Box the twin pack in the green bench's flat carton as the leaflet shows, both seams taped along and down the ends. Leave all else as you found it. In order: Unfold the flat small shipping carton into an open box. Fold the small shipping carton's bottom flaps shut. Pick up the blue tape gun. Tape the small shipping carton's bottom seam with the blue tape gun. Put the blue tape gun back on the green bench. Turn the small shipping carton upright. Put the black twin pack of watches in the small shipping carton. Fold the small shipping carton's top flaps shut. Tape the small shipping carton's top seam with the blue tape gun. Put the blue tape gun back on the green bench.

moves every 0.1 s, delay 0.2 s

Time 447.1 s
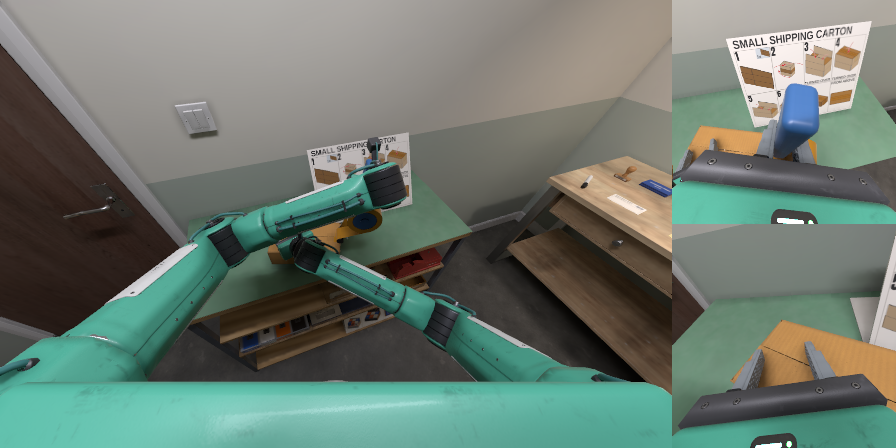C548 R455651368450547573583500556060e565638288 L519603372493564577599514498021e437600321 E500548

L484495500500500494500e482506496
L485498500501500493500e481507495
L486501500501500493500
L486504499500499494500
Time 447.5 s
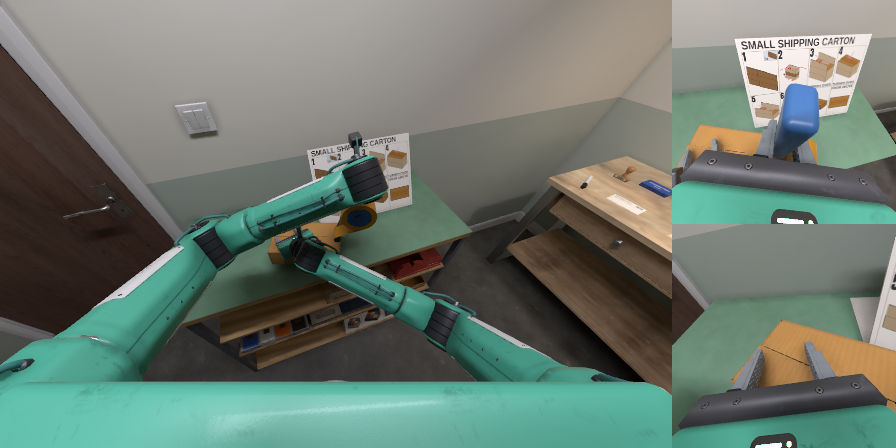C548 R455652368450547573583500556060e566638288 L513600372499564577600505498022e430602320 E500548

L488507500500499494500
L491509500500500495500
L495507500
R502513499
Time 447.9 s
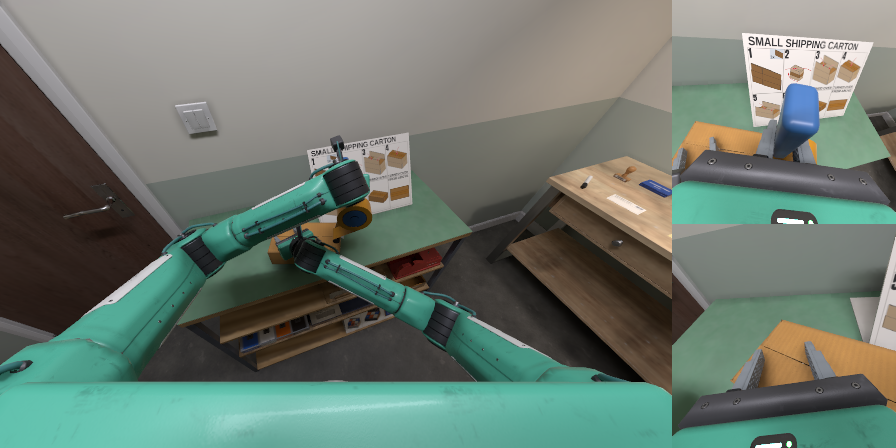C548 R455651369450547573583500556060e566638288 L508602373504563577600496498022e422605317 E500548

L499508501
L499508501
hold
L499507501
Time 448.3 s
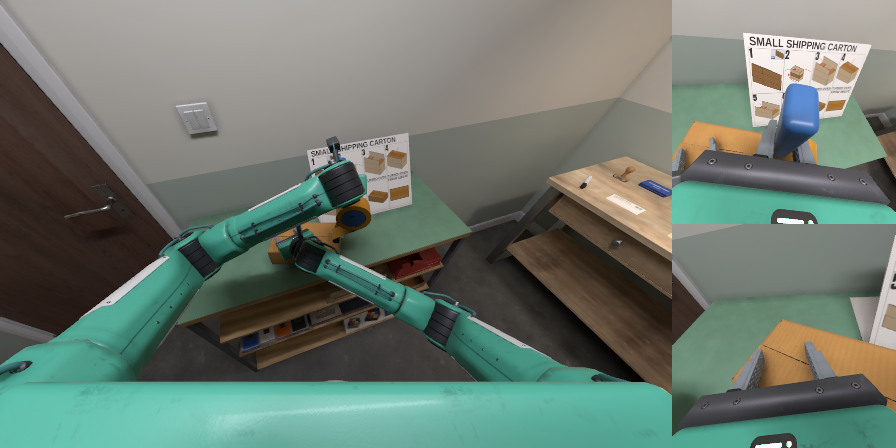C548 R455652369450547573583500556060e565638288 L507602373505563578600495498022e420606317 E500548

L497506501499500499500
L489505501499500498500
L480505501499500497500
R501509499 L473505501499500497500
R503504496497501498490 L470505501499500496500e470504488
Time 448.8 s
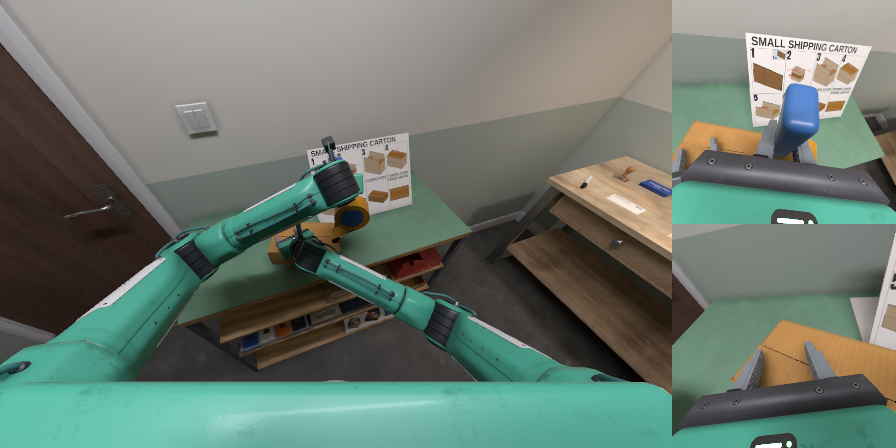C548 R455651369450547573583500556060e565638288 L504602373507563577600492497022e418607316 E500548

R514496482498501499500 L469505501499499496500e468503487
R526488466500501501500 L469505501500499497500
R534486457 L470505499500500497500
R538492457501500501500e541508475 L470505498500500497500
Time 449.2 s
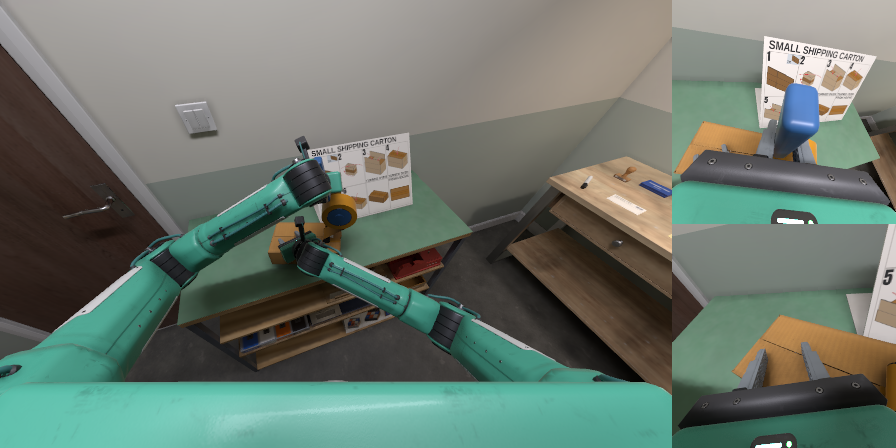C548 R460650363451549573583500556050e569639286 L493602372512563577599484498022e408609310 E500548

R540498461501498500500 L468505499499500497500
R544501467500496499500 L467505501499500497500
R548502479498491497500 L466505501500499497500e468499479
R552503491497487497500 L466505500500499497500
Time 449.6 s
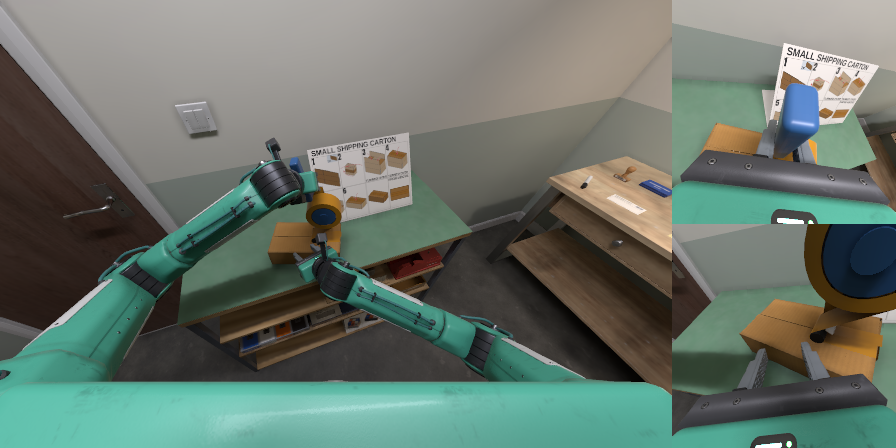C548 R478648345449548572582500558050e591642273 L478602373517562577597476497022e391610301 E500548

R554504500496484496500e572451512 L466505500499500496500
R552505503495483496500e568441516 L466505500499500496500
R545504507496482496500 L465505500500500497500
R535505510496481495500 L464504500500500497500
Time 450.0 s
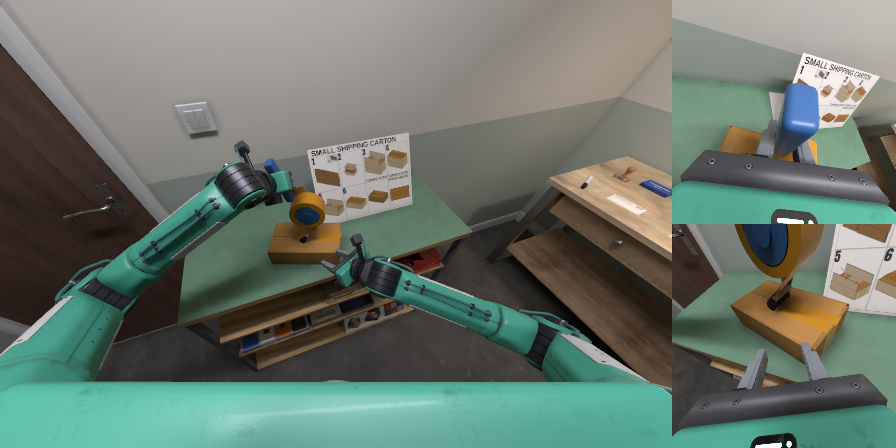C548 R498650343440553559570499572050e613630274 L465602373522561576595469498022e380610294 E500548

R521507514497481495500 L463504499500500497500
R510508518498481495500 L464504500500499497500
R504509519498482495500e494454539 L465504500500499497500e476489475
R503508520498482495500e488472530 L466504500500500497500e476486475
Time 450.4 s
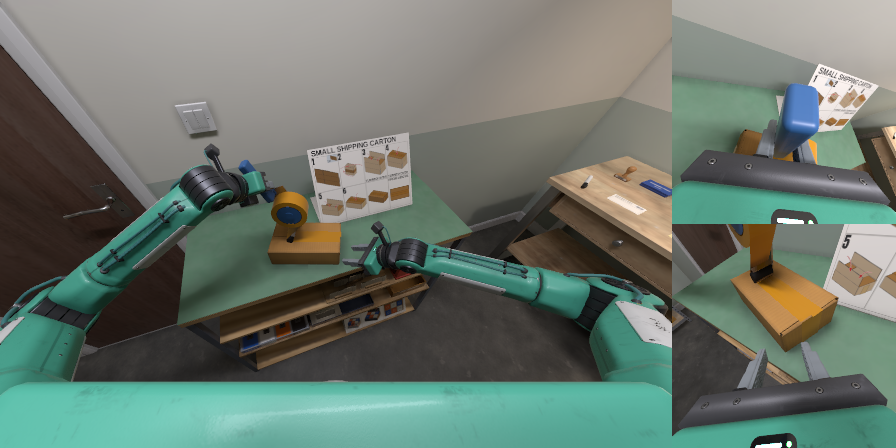C548 R510653348430560539548499588050e630605283 L450603373526559576593462497022e368608283 E500548

R502508519498482495500e484491521 L466504499500500497500
R502508517498482495500 L466504499500500496500
R501507516499483496500 L465507499499500493500
R500507515499485496500 L464509499499500488500
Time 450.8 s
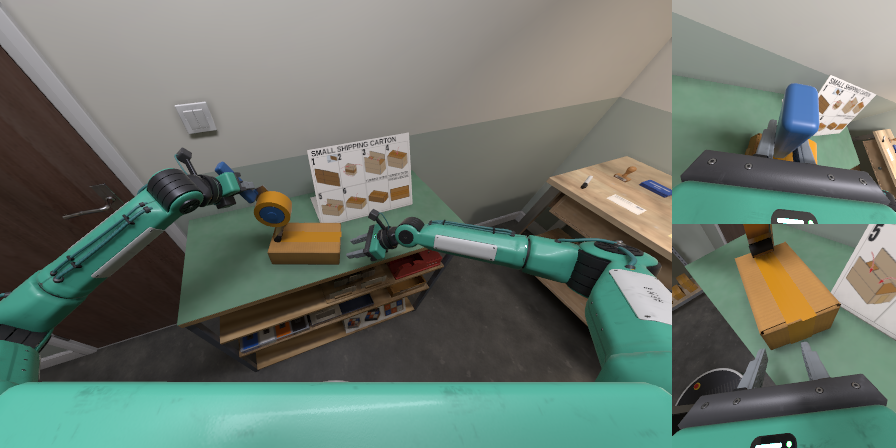C548 R512657357428567518523499597050e627593296 L437604374530557576589455498022e358602271 E500548

R496505512499489497500 L462511499500500485500
R492503511499493498500 L460512499500500484500
R490503510500497499500 L462515499500500483500
R489502509 L467516500501500481500
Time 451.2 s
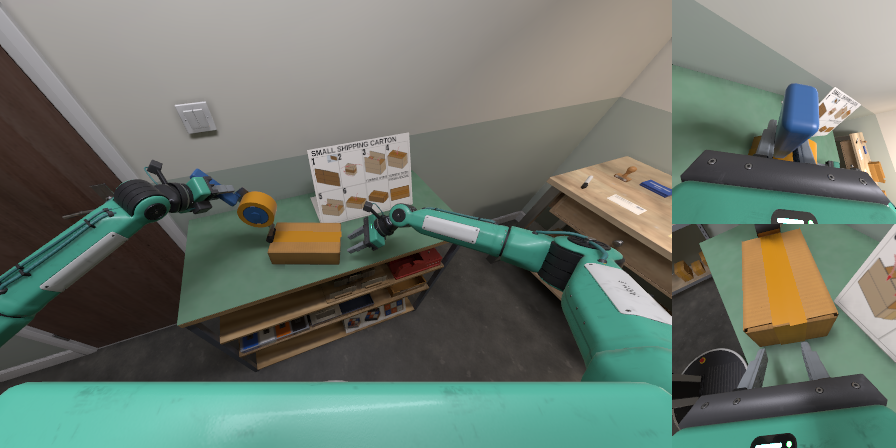C548 R511660363429570503504500600050e619595301 L421609374542551575578438498022e349596257 E500548

R494502505 L470521499500499481500
R498500501 L472523499500499481500
L473525499500499481500
L475527499500499480500
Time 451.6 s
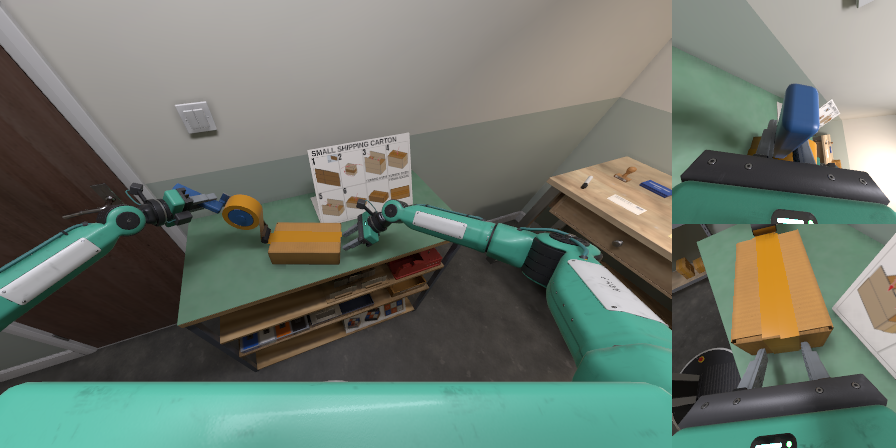C548 R507661367429571501502500600050e613597305 L407617374554538575559419499022e344590246 E500548

L480530499500499480500
L486531499501500481500
L491527498501500484500
L495520498500499487500e522527503
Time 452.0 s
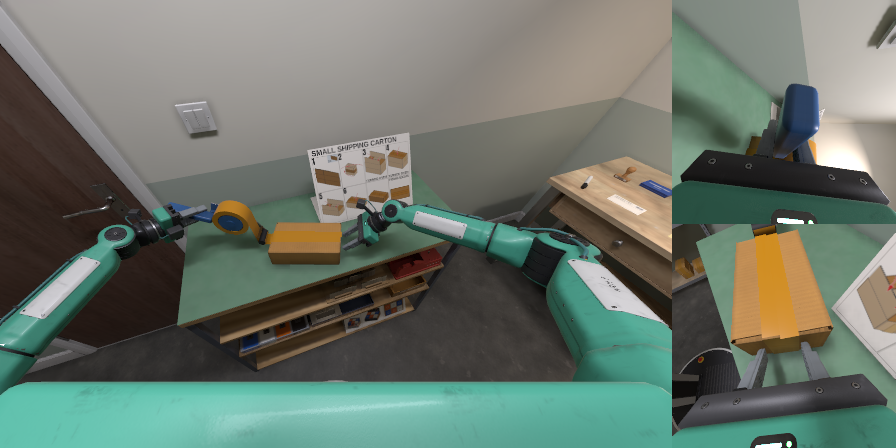C548 R507661367429571502502500600050e613597305 L396630375562522575534406499022e353610240 E500548

L499510499e512513504
L501502499500500497500e505505504
hold
L502497499500501498500
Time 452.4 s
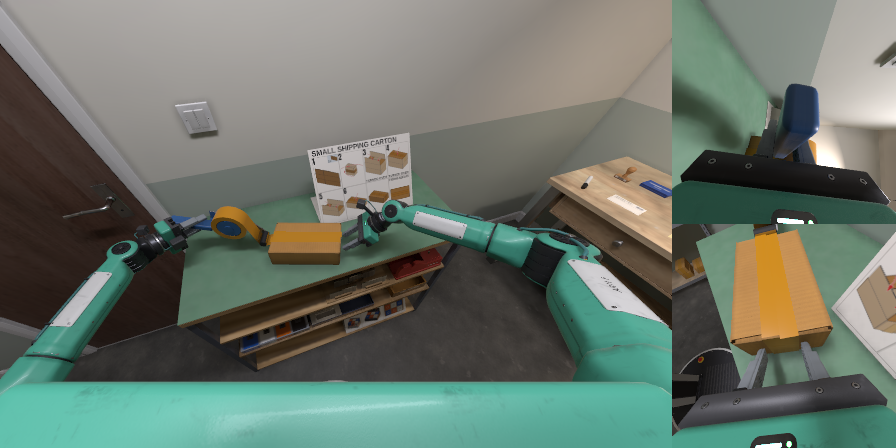C548 R507661367429571502503500600050e613597305 L394638375564513576521402499022e362622239 E500548

hold
L502497499500500498500
hold
L501498498
